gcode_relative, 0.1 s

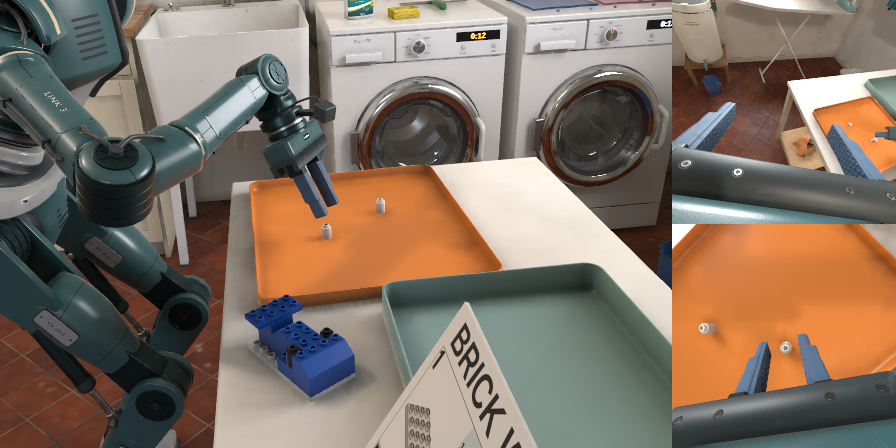R 486 -217 63, 39 -19 -90, -40 -91 1, 34. L 442 282 379, 82 -29 -50, -35 -93 -4, 110. Base. Camera 494 -1158 510, 1 89 -46, 100 -3 -5

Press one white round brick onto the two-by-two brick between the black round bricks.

T1 G91 G1 X0.1 Y0.5 Z-1.3
